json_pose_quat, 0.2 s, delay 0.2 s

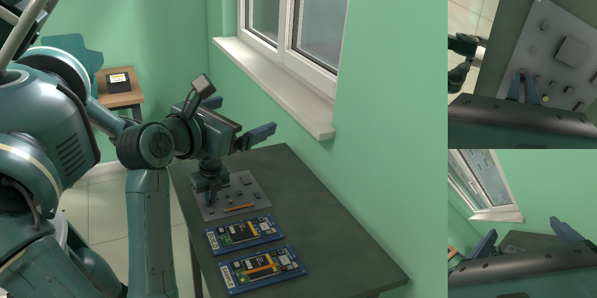R 436 -111 470, 78 60 -16, 59 -80 -12, 110. L 413 223 15, -4 13 -99, 95 30 0, 11. Base. Camera 299 -669 757, 15 84 -53, 98 -20 -3
{"right": {"position": [0.436, -0.111, 0.470], "rotation": [0.245, -0.735, -0.204, -0.599], "gripper": 0.110}, "left": {"position": [0.413, 0.223, 0.015], "rotation": [0.056, -0.591, -0.804, -0.041], "gripper": 0.011}, "base": [0.000, 0.000, 0.000]}

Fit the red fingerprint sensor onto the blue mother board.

{"left": {"position": [0.414, 0.222, 0.029], "rotation": [0.043, -0.592, -0.804, -0.029], "gripper": 0.009}}
